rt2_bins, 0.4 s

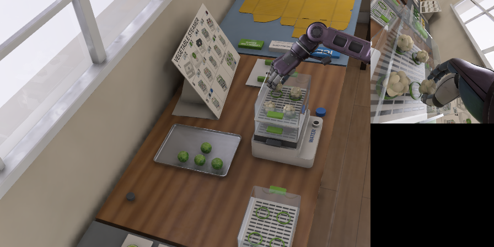R 585 -355 209, 35 4 -94, 37 91 18, 31, tips 12 16 104, 20 60 105, 5 60 105, -8 36 47, -18 35 43. Base. Camera 213 664 1057, 45 -59 -67, -85 -50 -13

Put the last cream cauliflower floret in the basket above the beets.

0 128 129 119 128 128 128 205 128 128 128 128 128 128 128 128 128 128 128 128 128 128 128 128 128 128
